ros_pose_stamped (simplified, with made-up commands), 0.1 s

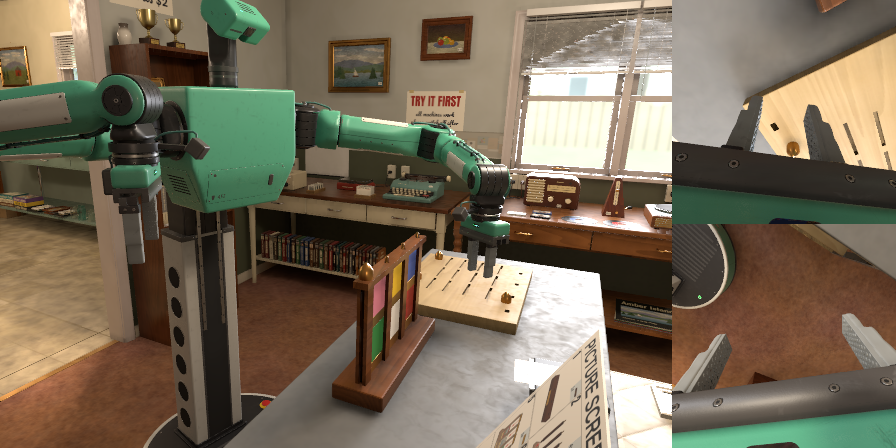R 436 -411 320, 0 0 -100, 82 -58 0, 110. L 659 271 158, 0 -1 -100, -93 36 0, 42. Base. Camera 1106 -704 527, -66 71 -25, 73 68 1
right_pose: {position: {x: 0.4363, y: -0.4110, z: 0.3203}, orientation: {x: -0.888, y: -0.459, z: 0.000, w: 0.000}}
right_gripper: {position: 0.1100}
left_pose: {position: {x: 0.6585, y: 0.2707, z: 0.1580}, orientation: {x: 0.567, y: -0.824, z: 0.003, w: 0.003}}
left_gripper: {position: 0.0417}
base: {forward: 0.0000, left: 0.0000, turn_left: 0.000}

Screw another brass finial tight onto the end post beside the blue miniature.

left_pose: {position: {x: 0.6604, y: 0.3029, z: 0.1412}, orientation: {x: 0.633, y: -0.774, z: 0.003, w: 0.002}}
